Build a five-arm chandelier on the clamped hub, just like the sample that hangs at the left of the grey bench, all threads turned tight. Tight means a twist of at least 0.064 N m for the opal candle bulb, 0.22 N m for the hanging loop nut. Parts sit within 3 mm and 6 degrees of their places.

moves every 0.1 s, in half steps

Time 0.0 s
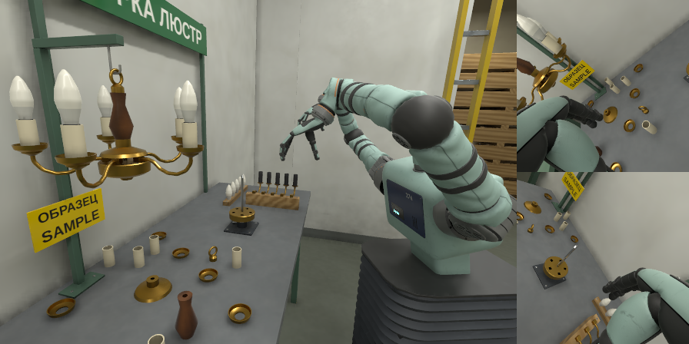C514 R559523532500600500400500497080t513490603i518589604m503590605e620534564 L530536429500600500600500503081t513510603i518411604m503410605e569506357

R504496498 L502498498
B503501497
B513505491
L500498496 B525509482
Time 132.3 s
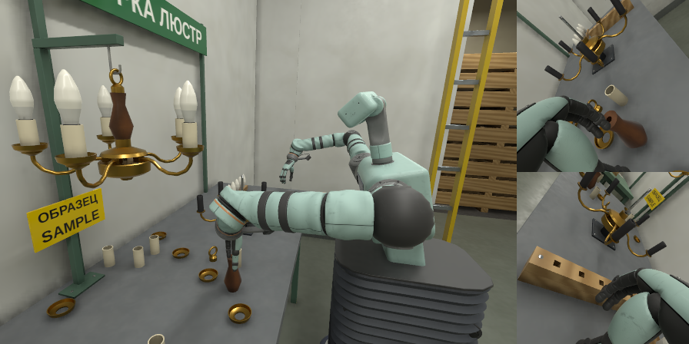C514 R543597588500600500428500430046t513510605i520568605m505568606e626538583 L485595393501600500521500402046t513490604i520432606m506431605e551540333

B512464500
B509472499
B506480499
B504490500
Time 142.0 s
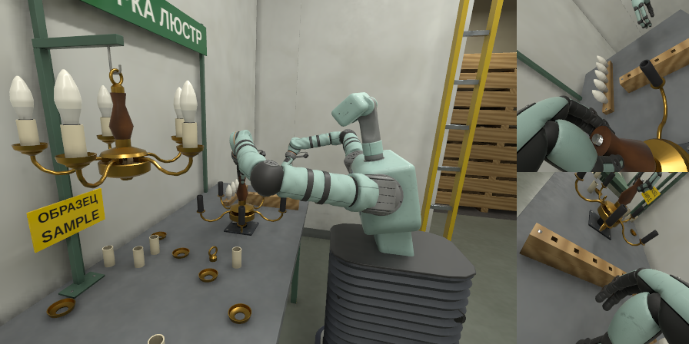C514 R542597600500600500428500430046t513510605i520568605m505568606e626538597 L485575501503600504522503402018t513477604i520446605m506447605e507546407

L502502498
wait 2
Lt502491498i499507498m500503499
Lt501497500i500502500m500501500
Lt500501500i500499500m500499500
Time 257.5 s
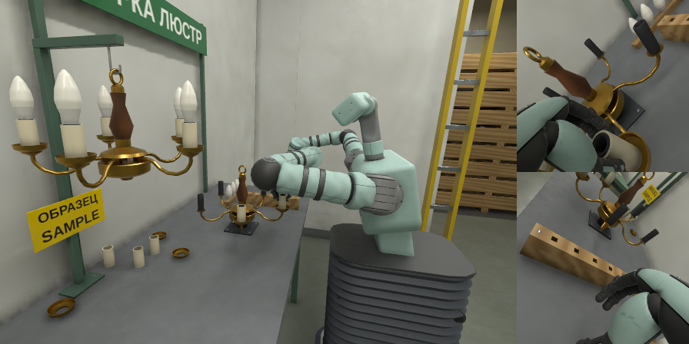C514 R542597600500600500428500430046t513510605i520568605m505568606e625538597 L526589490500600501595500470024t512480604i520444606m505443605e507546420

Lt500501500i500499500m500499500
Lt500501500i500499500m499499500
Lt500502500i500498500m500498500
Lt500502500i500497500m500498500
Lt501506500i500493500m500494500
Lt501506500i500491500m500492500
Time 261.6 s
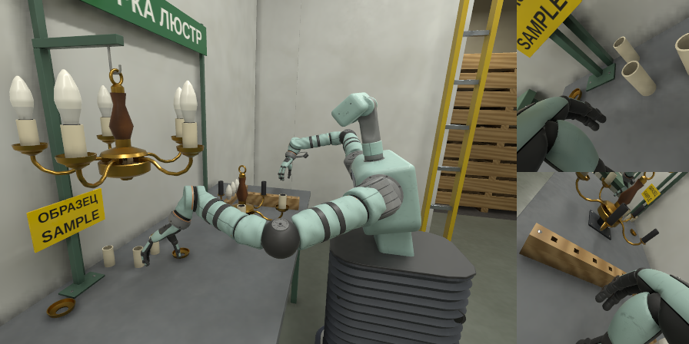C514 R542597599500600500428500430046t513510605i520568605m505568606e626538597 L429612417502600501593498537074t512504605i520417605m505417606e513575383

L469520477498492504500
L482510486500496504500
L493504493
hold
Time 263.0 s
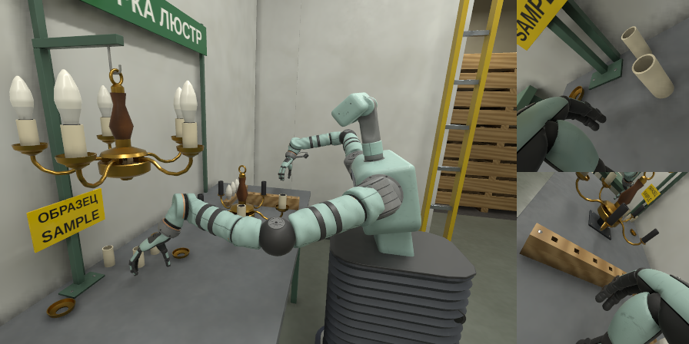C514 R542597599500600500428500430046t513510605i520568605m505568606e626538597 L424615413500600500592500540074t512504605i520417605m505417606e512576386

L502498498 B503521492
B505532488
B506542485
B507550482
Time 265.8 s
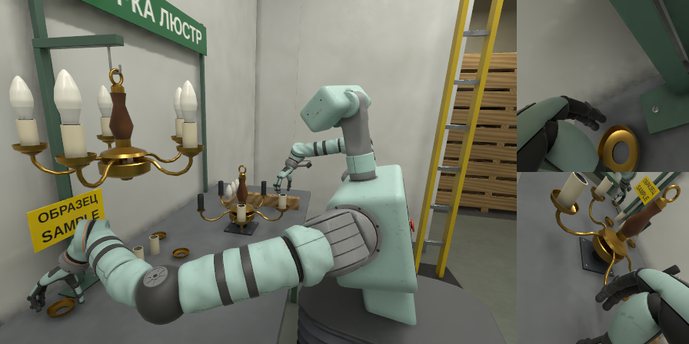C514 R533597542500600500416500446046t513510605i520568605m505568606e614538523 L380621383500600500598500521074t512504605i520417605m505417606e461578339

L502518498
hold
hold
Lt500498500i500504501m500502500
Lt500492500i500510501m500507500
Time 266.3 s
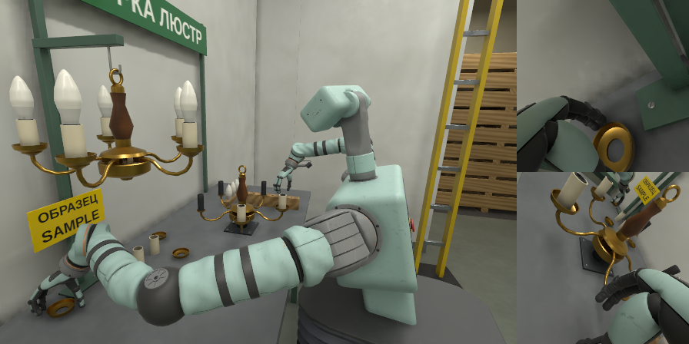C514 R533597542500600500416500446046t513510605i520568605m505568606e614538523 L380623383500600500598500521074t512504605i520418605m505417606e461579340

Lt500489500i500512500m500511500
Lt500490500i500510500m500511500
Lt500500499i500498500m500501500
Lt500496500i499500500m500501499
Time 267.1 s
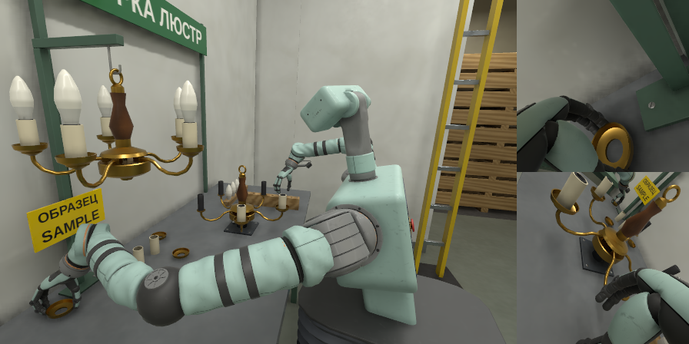C514 R533597542500600500416500446046t513510605i520568605m505568606e614538523 L380623383500600500598500521051t513492605i520428606m505428605e461579340

Lt500490499m500506499
L502492498
L502486498
L504478498
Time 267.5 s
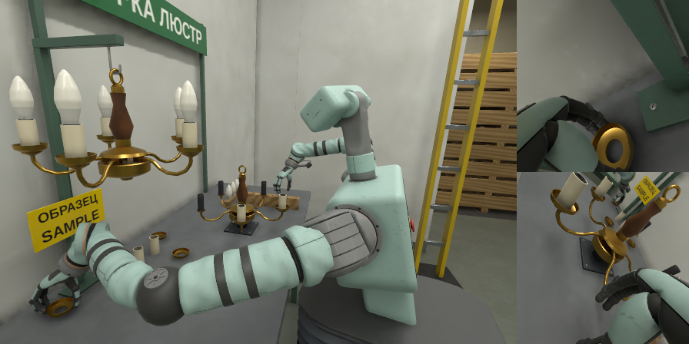C514 R533597542500600500416500446046t513510605i520568605m505568606e614538523 L379622382500600500598500521050t513492605i520429605m505429605e461579339

L504474500500498500500
L502476500
L502480500
L502486498
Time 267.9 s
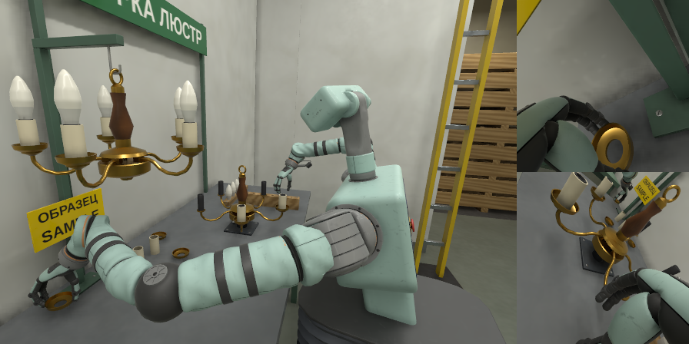C514 R533597542500600500416500446046t513510605i520568605m505568606e614538523 L380618383500600500598500522050t512492605i520429605m505429605e461577339

hold
hold
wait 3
L502498496
hold
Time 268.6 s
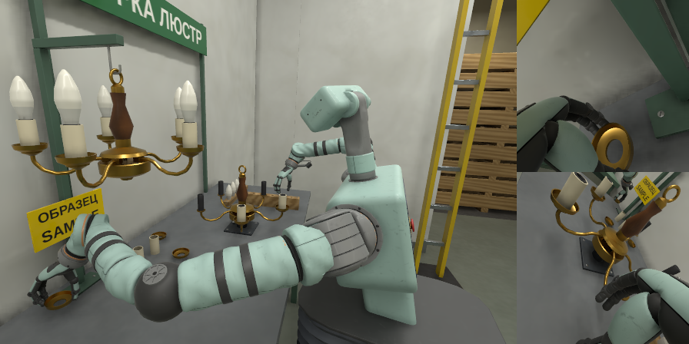C514 R533597542500600500416500446046t513510605i520568605m505568606e614538523 L380617382500600500598500522050t512492605i520429605m505429605e461577339

hold
hold
L510494497500504500500
L521492494500510500500
L537488488500518500500
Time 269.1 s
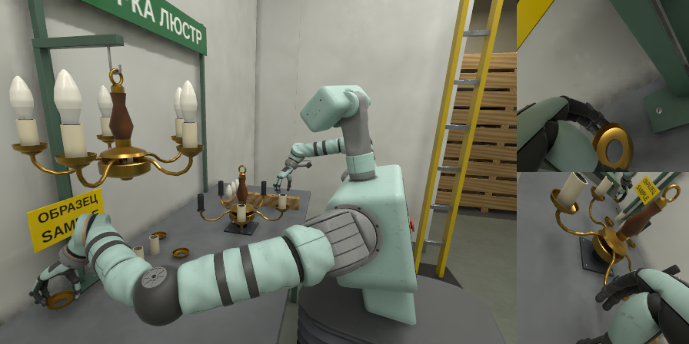C514 R533597542500600500416500446046t513510605i520568605m505568606e614538523 L381617382500600500598500518050t512492605i520429605m505429605e461577336

L553486484500526500500
L563484483500532500500
L569482483502536500500
L571482483502536498500
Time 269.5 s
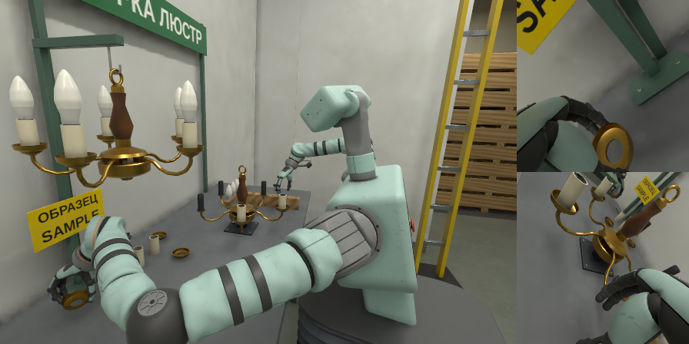C514 R533597542500600500416500446046t513510605i520568605m505568606e614538523 L394614379499600500600501495050t512492605i520429605m505429605e466576320

L571482483500536498500
L570482481500538498500
L570482481500538496500
L571480483500536496500t502489499i499505500e535458446
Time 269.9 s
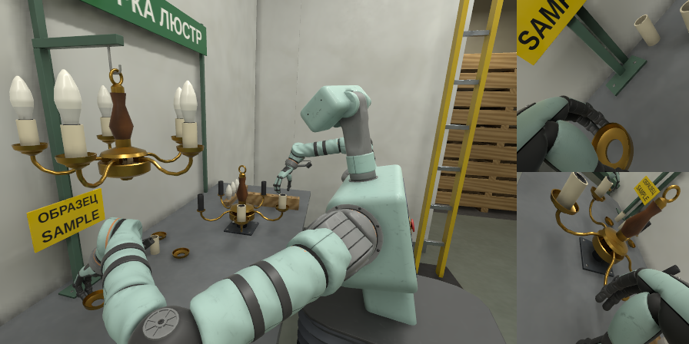C514 R533597542500600500416500446046t513510605i520568605m505568606e614538523 L409610375499600500595501468050t512492605i520429605m505429605e474570306

L571480483502536498500
L570482481502536498500
L569482483500536498500
L559484484500532498500
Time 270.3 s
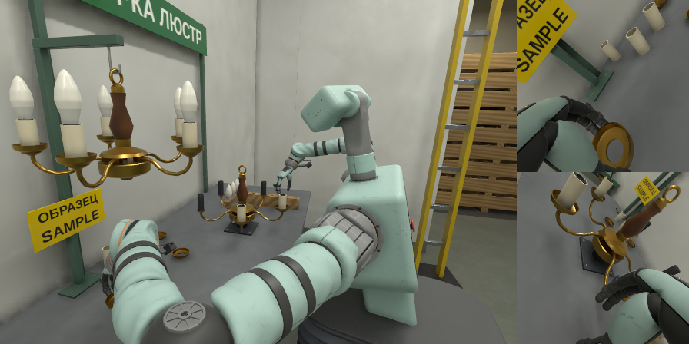C514 R533597542500600500416500446046t513510605i520568605m505568606e614538523 L425607372499600500583501444050t514492604i520429605m505429605e483559295

L547486487502524498500
L531490491502516498500t499490499m501505500
L519492494500510498500
L510494497
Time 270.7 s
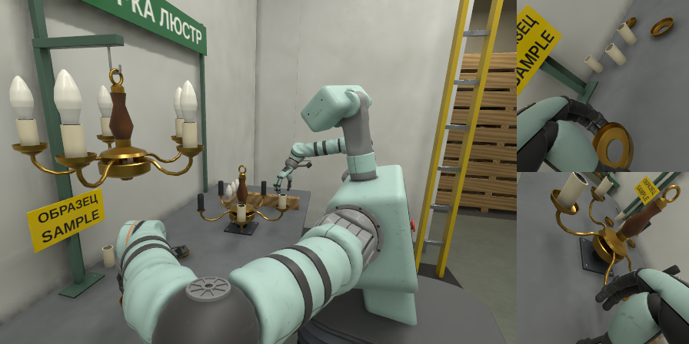C514 R533597542500600500416500446046t513510605i520568605m505568606e614538523 L432605370500600500574500433051t513492604i520429605m505429605e488550292

hold
hold
hold
B501498500
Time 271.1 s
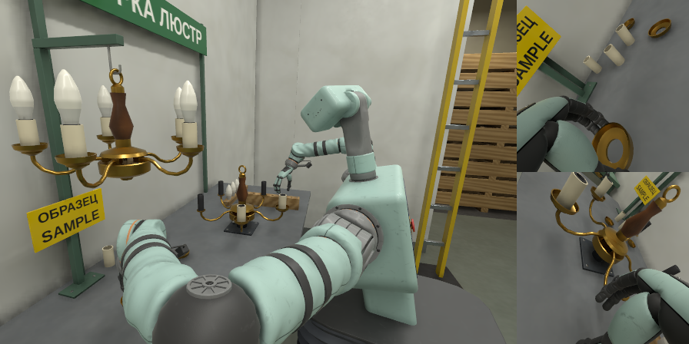C514 R533597542500600500416500446046t513510605i520568605m505568606e614538523 L432605370500600500574500433051t513492604i520429605m506429605e488550292

B502490500
L502498500500502500500 B504479500
B507469500
B510459500
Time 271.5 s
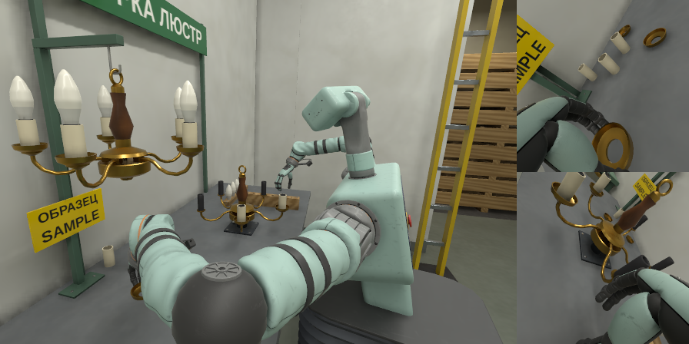C514 R536596552500600501416501446046t513510605i520568605m505568606e616538532 L435605380500600500573500432051t513492604i520429605m506429605e490550300

B512450500
B513444501
B514440501
B514437500
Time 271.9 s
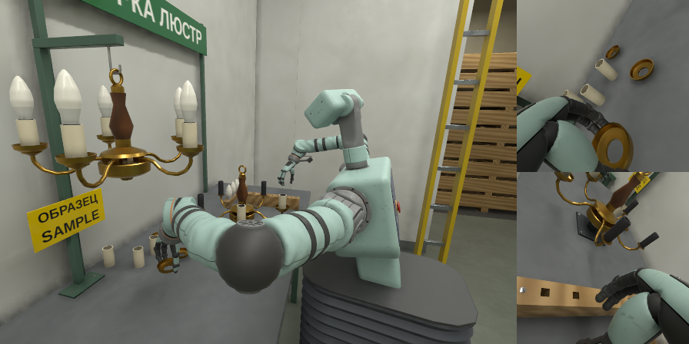C514 R542597577500600500416501446046t513510605i520568605m505568606e622538556 L441605405500600500573500432051t513492604i520429605m506429605e497550324

B514437500
B514438500
B513441500
B512447500
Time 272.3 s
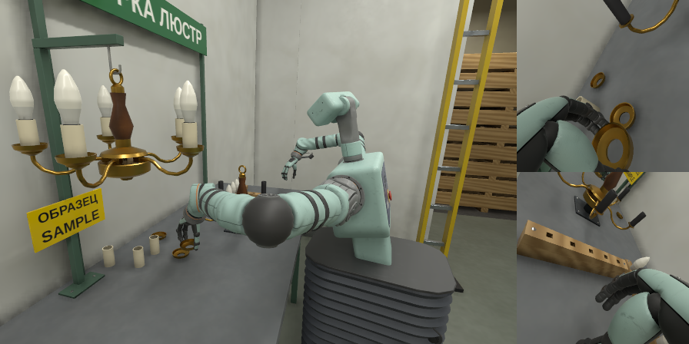C514 R549597604500600500416500446046t513510605i520568605m505568606e629538582 L449605432500600500574500432051t513492604i520429605m506429605e504550350

B511454501
B509462501
B506472500
B504483500
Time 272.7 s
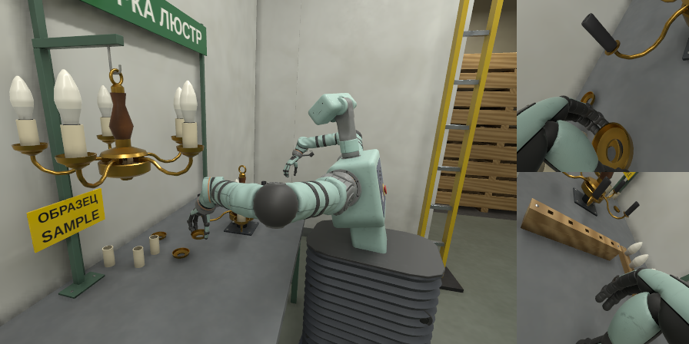C514 R553597619500600500416500446046t513510605i520568605m505568606e634538599 L453605447500600500574500432051t513492604i520429605m506429605e509550367

hold
hold
hold
hold
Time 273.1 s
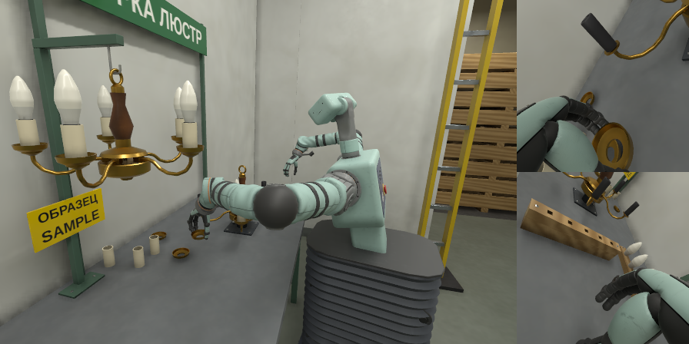C514 R552596619500600501416501446046t513510605i520568605m505568606e634538601 L452605446500600500574500432051t513492604i520429605m506429605e509550369

hold
Lt501489499m499505499
hold
hold
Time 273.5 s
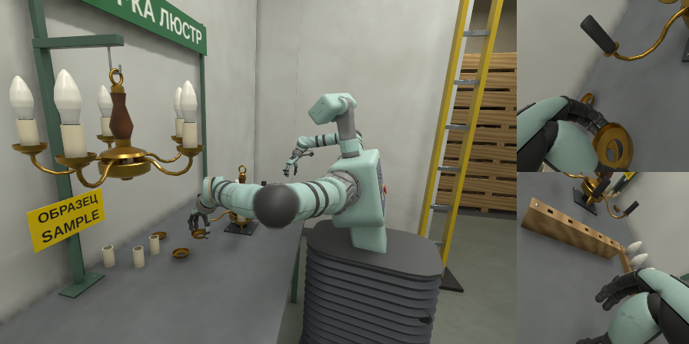C514 R553597620500600500416500446046t513510605i520568605m505568606e634538601 L453605447500600500574500432050t513492604i520429605m505429605e509550369

L502496498
L501490506
L498480516500498500500
L495462531500494500500
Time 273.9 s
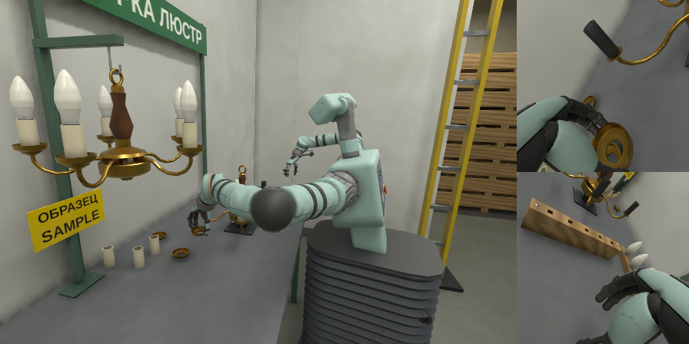C514 R553597619500600500416500446046t513510605i520568605m505568606e634538601 L452602449500600500575499433050t513492604i520429605m505429605e507552370

L495446545500492500500
L494432555498492500500
L494426559498492500500
L493424563500492502500
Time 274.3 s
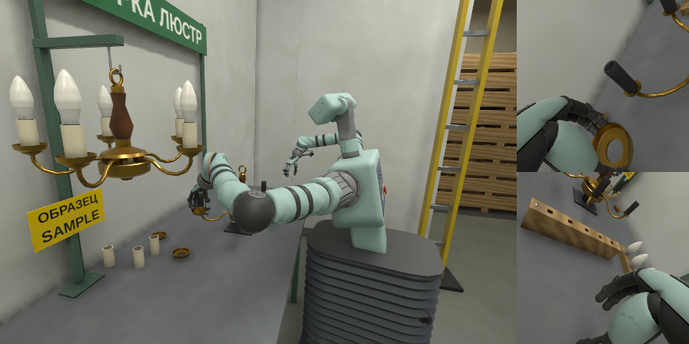C514 R552597619500600500416501446046t513510605i520568605m505568606e634538601 L450588462501600499579499438050t513492604i520429605m505429605e498557378

L487426566500490502500
L483436572498490500500
L482450574498492500500
L487474568500494502500
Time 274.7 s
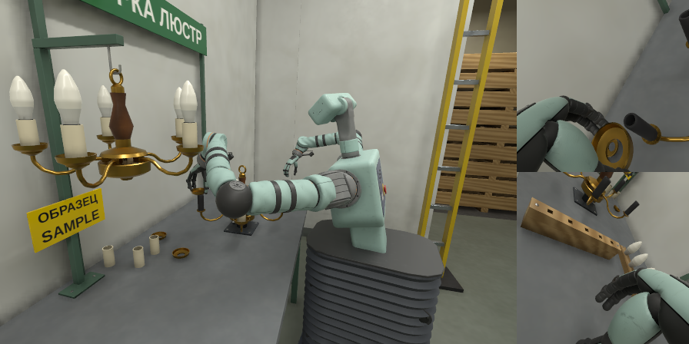C514 R553597619500600500416501446046t513510605i520568605m505568606e634538601 L446576478501600498583498444050t513492604i520429605m505429605e486557396

L492496555500494502500
L498506534
L500508518502498502500
L501504506502498502500
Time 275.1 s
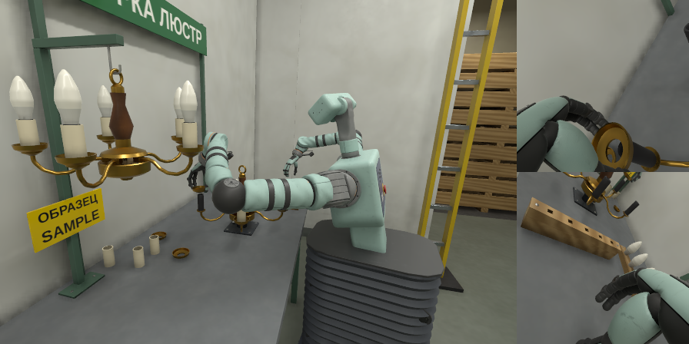C514 R553597619500600500416500446046t513510605i520568605m505568606e634538601 L445578485501600498584498446050t513492604i520429605m505429605e482558405

L502500500
Lt500490499m501505499
hold
L502498498
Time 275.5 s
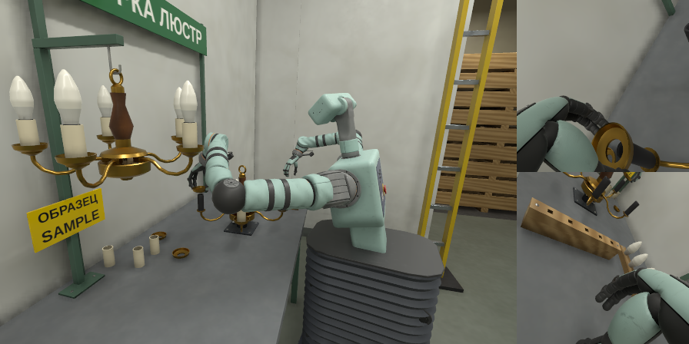C514 R553597619500600500416500446046t513510605i520568605m505568606e634538601 L445578486500600498584499446051t513492604i520429605m505429605e482558405

L502502502498500500500
L503506506
L502510504
L502514500
